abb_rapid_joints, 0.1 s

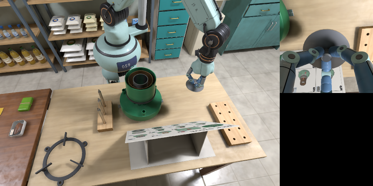R joints -19 34 94 -2 47 -13, 508 172 219, 0 0 -100, 84 54 0, 11, tips 0 -13 146, 12 7 146, -12 7 146. Torso joints 317. Base. Camera 778 -304 766, -52 30 -80, 51 86 -1
MoveAbsJ [-18.6,34.1,94.1,-1.9,47.4,-12.9], vmax, fine, tool0;
g_MoveTo 11.0;
Set_thumb [0.0,-13.2,145.9];
Set_index [11.7,6.5,146.4];
Set_middle [-12.1,6.8,146.1];
Set_torso [317.0];
Set_base [0.0,0.0,0.0];

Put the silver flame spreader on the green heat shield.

MoveAbsJ [-15.7,27.7,100.9,-1.7,47.3,-15.9], vmax, fine, tool0;
g_MoveTo 0.0;
Set_thumb [0.0,1.7,138.0];
Set_index [-8.2,-5.2,133.6];
Set_middle [6.7,-4.0,134.3];
